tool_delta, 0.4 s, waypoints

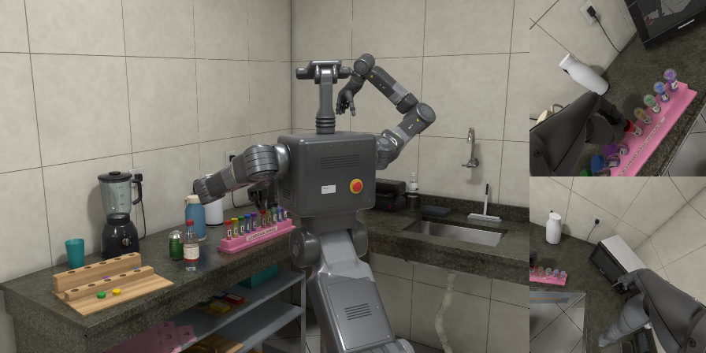R 340 142 2077, 0 100 0, -40 0 92, 96, tips 15 -12 123, 21 106 124, 4 106 125, -13 107 122, -28 104 102. L -23 542 2047, 0 100 2, 49 2 -87, 0, tips 15 -47 122, 24 -50 125, 6 -49 124, -10 -40 59, -21 -40 53. Base. Camera 681, 0 19 98, 100 1 0

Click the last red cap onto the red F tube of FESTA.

R500503500500500500500 L508499496499499500531t500523503i500480501m500479502r500501505l500501506 B500500500
